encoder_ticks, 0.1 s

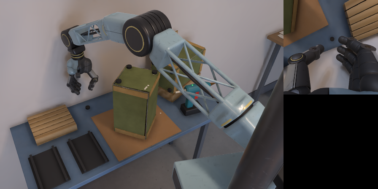R joints -35 65 0 53 -2 64 -47, 790 505 165, -2 -4 -100, 12 99 -4, 37, tips 0 -31 176, 30 29 178, 0 29 178, -30 29 178. Torso joints 572. Base. Camera -243 426 986, 74 -16 -65, -19 -98 3
1650,2784,2051,2656,2028,2776,1510,37,0,-31,176,30,29,178,0,29,178,-30,29,178,572,0,0,2048

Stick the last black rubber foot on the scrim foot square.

1664,2838,2073,2628,1992,2729,1394,36,0,-31,176,30,29,178,0,30,178,-30,29,178,572,0,0,2048
